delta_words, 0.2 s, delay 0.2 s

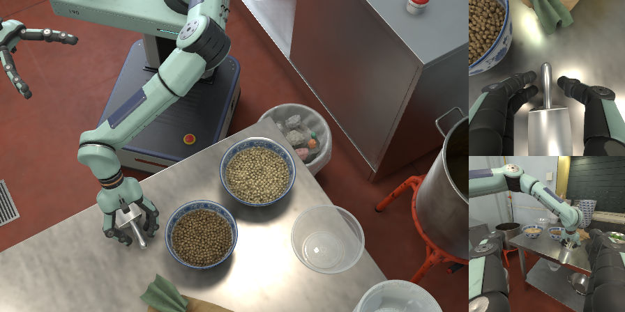R -477 1253 933, 84 7 -54, -54 3 -84, 152, tips 0 -92 177, 15 90 178, -15 90 178. L -257 1512 577, 25 87 -43, -86 0 -50, 37, tips 0 31 177, 15 -29 178, -15 -29 178. Camera 1547, 0 88 47, 100 0 0

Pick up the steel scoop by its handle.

R right 0 L down 1 tipaway 0 close 16t500492500i500509500m500509500
